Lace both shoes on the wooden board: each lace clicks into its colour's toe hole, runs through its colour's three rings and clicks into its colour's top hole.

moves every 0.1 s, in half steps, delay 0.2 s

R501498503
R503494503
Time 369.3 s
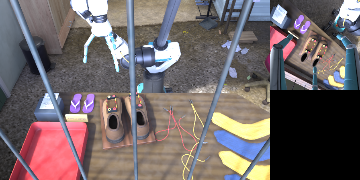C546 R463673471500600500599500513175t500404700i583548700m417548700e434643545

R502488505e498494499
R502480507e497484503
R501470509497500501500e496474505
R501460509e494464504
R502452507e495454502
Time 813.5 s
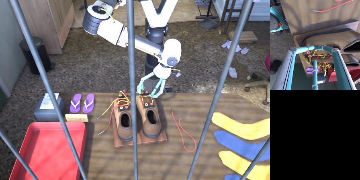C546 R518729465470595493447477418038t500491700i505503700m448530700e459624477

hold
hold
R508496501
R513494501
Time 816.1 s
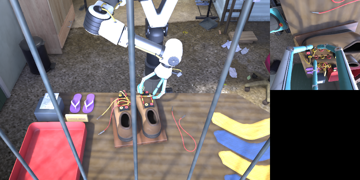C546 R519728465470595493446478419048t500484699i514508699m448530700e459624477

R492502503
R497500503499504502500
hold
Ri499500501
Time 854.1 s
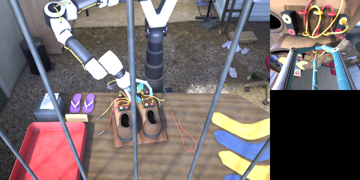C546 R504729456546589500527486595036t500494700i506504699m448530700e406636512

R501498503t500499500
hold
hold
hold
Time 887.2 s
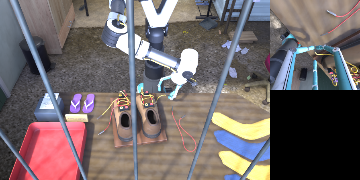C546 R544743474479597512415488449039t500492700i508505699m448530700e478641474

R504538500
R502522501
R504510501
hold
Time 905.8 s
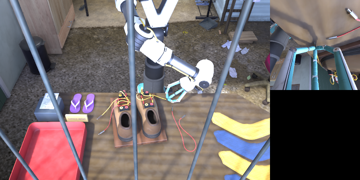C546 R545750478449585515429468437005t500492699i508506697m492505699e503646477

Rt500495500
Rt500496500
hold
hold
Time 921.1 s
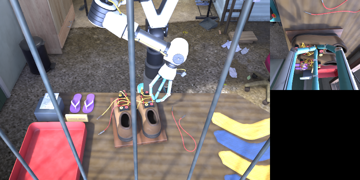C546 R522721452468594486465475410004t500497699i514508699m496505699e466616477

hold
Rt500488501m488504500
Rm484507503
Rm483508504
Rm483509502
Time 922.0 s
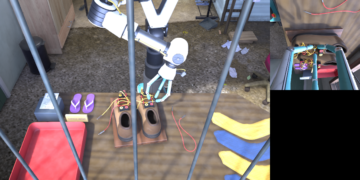C546 R522721452467594486465474410031t500485700i514508699m470517702e466616477

Rm487508498
Rm489507498
hold
hold
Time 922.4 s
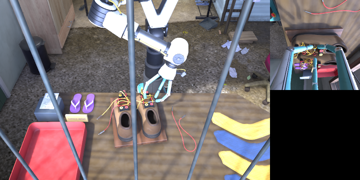C546 R522721452467593486465474410044t500485700i514508699m453527701e466616477

Rm499500500
hold
R499500502501500498500
R496506500500500496500
R491512501501502492500
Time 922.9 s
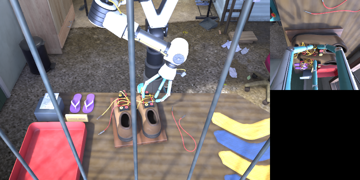C546 R522721452467593486465474410048t500485700i514508699m448530700e466616477

R489518500501502492500
R489520500
R493518502
R497512503
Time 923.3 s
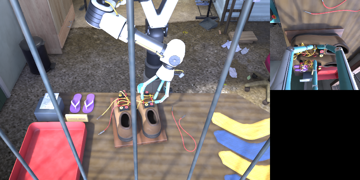C546 R520724452471595487463476410048t500485700i514508699m448530700e462618477

R499506502
hold
hold
hold
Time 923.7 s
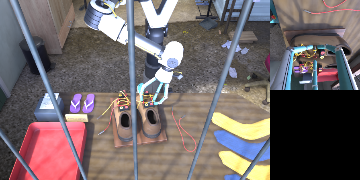C546 R520726452471595487463476410048t500485700i514508699m448530700e462619477

Rt500506500i492495500
hold
Rt500505500
Ri496498500
Rt500502500i495497500
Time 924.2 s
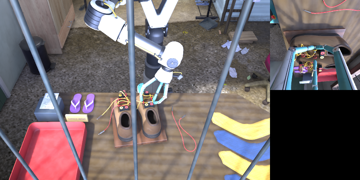C546 R520726452471595487463476410040t500490700i508504700m448530700e462619477

Rt500503499i493496499
Rt500504499i492495498
Ri491495497
Rt500504499i491495496
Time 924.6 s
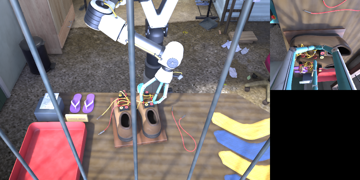C546 R520726452471595487463476410038t500491700i506504701m448530700e462619477

Rt500503498i492495495
Ri493496495
Ri494496495
hold
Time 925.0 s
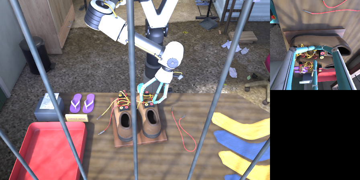C546 R520726452471595487463476410037t500491699i506503699m448530700e462619477

Rt500503500i493495497
Ri493495498
R503496503
R506496502
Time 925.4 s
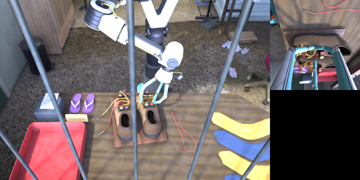C546 R520726452471595487463476410038t500491700i506503699m448530700e462619477

R510496502500502500500e507496498
R514496501500504500500
R514498503500506500500
hold
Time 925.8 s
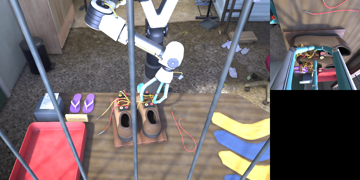C546 R521726452471595487462477411037t500491700i503504699m448530700e463618477

hold
hold
hold
Rt500491500i509505500
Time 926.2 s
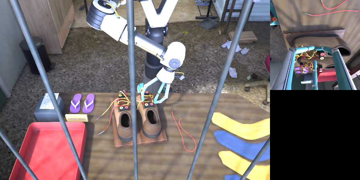C546 R522726452471595488460477411037t500491700i503504699m448530700e464618477

Rt500490499i509505499
Rt500490499i508505498
Rt500498500i506503501
Rt500502501i502500502
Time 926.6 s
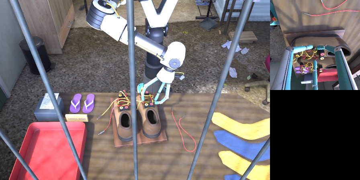C546 R522726452471595488460477411049t500481699i511508697m448530700e464618477

Rt500504501
Rt500503500
hold
Ri500499500
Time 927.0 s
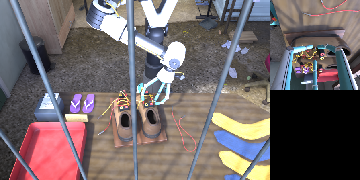C546 R522726452471595488460477411048t500485700i514508699m448530700e464618477

hold
hold
R498496499500512500500
R496496499500522500500
R496496500498522499500
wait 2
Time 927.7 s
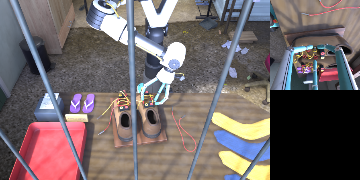C546 R521726452470595490453477415048t500485700i514508699m448530700e464619477

hold
hold
Rt500507500i492496500
hold
hold
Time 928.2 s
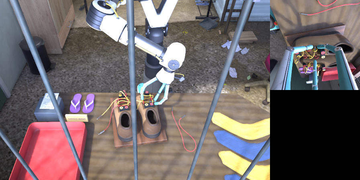C546 R521726452470595491451476416045t500486700i512507699m448530700e464619477

hold
Ri497497500
Rt500502499i496496500
Ri495495500
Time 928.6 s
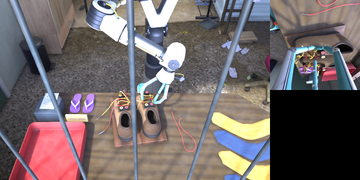C546 R521726452470595491451476416039t500491700i507504700m448530700e464619477

Rt500503499i495495499
Ri495494497
Ri495494495
R501498503
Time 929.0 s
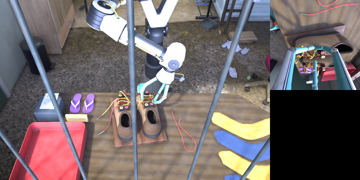C546 R521726452470595490451476416037t500491699i505503701m448530700e464619477

hold
hold
R506496502
R508494501
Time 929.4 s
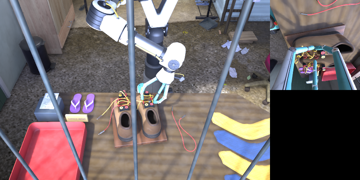C546 R521726452470595490451476416037t500491700i505503698m448530700e464619477

R510494502
hold
hold
hold
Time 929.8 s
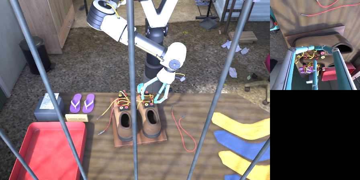C546 R522725452470595491451476416037t500491700i505503698m448530700e465619477

Rt500491500i509505500
Rt500490499i509505499
Rt500490499i508505498
Rt500498500i505503501
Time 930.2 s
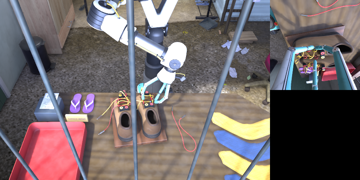C546 R522725452470595491451476416047t500483699i511506698m448530700e465619477

Rt500503501i501501502
hold
Rt500503500i498499501
hold
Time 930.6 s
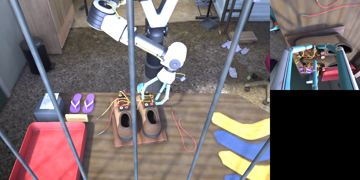C546 R522725452470595491451476416050t500483700i514508699m448530700e465619477

hold
R499502502502502507500
R497504501502506516500
R497506501502508522500
R497506501500508523500
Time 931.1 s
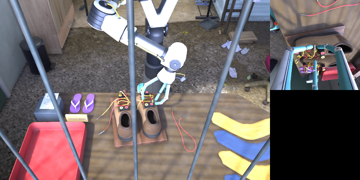C546 R521725452467594492451475417048t500484699i513508699m448530700e467619476

R497504501500506517500
hold
hold
hold
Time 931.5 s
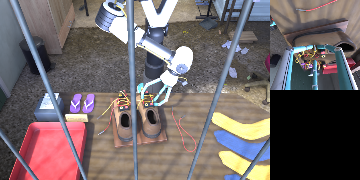C546 R520726452457590493450470418048t500484699i513508699m448530700e474620475

hold
hold
Rt500507500i494497500
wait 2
Rt500502500i497498500
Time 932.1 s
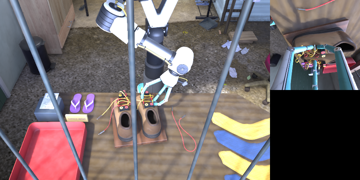C546 R520726452457590493450470418042t500490700i509506700m448530700e474620475

Rt500503500i496497499
Rt500504499i495495498
Rt500505499i494494498
Rt500505498i493493497
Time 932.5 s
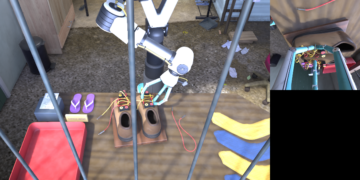C546 R520726452457590493450470418040t500491700i509505700m448530700e474620475

Rt500505498i492493496
Rt500505497i491492495
hold
hold
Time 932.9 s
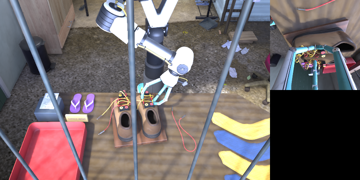C546 R520726452457590493450470418039t500491699i508505700m448530700e474620475

hold
R505496504
R510494502499498497500
R516492502500494496500
R518492503498490493500
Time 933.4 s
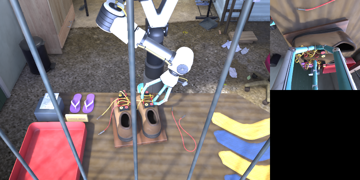C546 R520726452457590493450470418039t500491699i508505699m448530700e474620475

R520492504499488491500
R518494503499490491500
hold
R507496503499496497500
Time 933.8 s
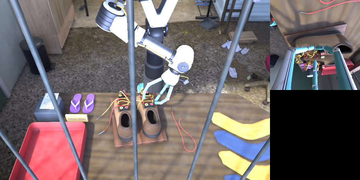C546 R523726452461592491454472416039t500491699i507505699m448530700e473619475

R504498501
hold
R501498503
hold
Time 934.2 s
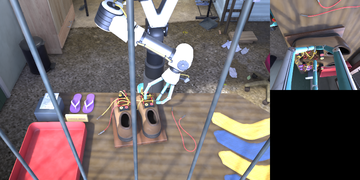C546 R524725451463592489455472415039t500491699i507505699m448530700e473619475

R502498501
R505502498
R506504496
R507506494
R506504496
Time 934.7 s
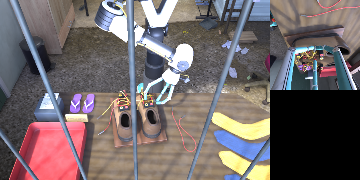C546 R525726451463592490455473415039t500491699i507505699m448530700e473620475

hold
hold
R502498501
hold
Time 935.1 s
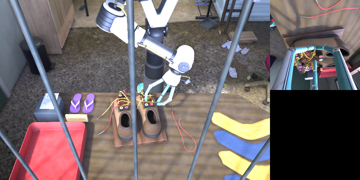C546 R525727450463592490455472415039t500491699i507505699m448530700e474620475

hold
R505494504
R509490505
R515486506
R519484505501500498500
R526484506503498493500
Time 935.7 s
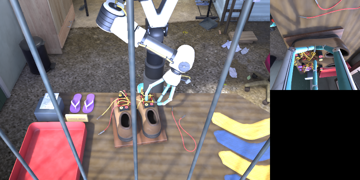C546 R526726450463592490455473415039t500491699i507505699m448530700e475620475

R532482506507494488500
R537478510511488478500
R540472513514484469500
R545468517513484466500
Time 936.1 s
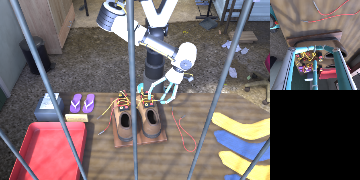C546 R531723451469595492456478413039t500491699i507505699m448530700e474620475

R552464516512488468500
R563462516508492475500e489500502
R573462516505498481500e513494499
R582460515503502486500
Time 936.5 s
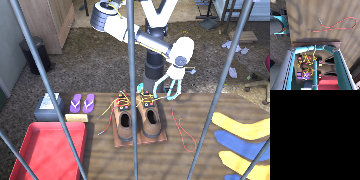C546 R540718454487599497460492409039t500491699i507505699m448530700e467620476

R587458514502504490500
R587456512501506492500
R587458512501506492500
R587458512501506492500
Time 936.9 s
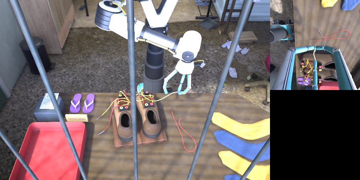C546 R555712456494600499458497409039t500491699i507505699m448530700e475618475

R583462513501508492500
R558478499501514496500
R525500484502520501500
R488528465504528506500
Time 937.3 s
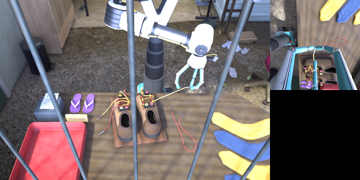C546 R568706458498600500454499411039t500491699i507505699m448530700e484617475

R459548452506534511500
R440562445507538516500
R434566442506538517500
R434566442504538519500
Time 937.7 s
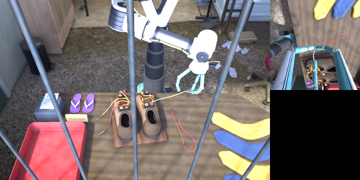C546 R563713451493600504439499421039t500491699i507505699m448530700e485622474

R434568442504538519500
R434566442501538520500
R436566443501538520500
R445564453500530517500
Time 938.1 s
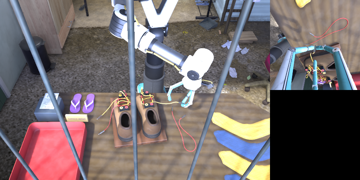C546 R552724441484598510423494436039t500491699i507505699m448530700e487629474

R462562466498522512500
R479560481498512506500
R493556491497506501500
R499554497496502499500
